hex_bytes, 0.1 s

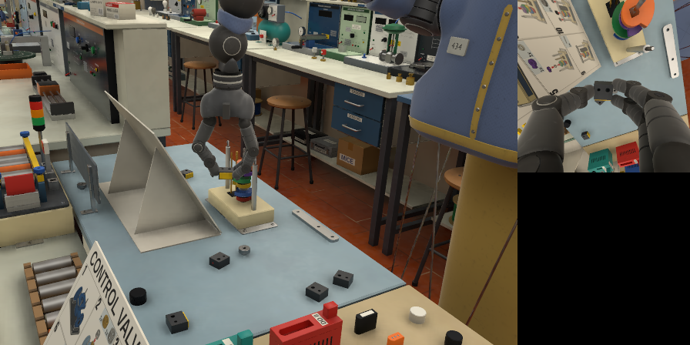R -58 392 1017, 0 100 0, 100 0 1, 26, tips 0 -26 176, 15 23 178, -15 23 177. Base. Camera 567, 1 37 93, 100 -3 0

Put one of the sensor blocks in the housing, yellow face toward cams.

93F80A7AA800800708EC6800800800800800800800800800800800800
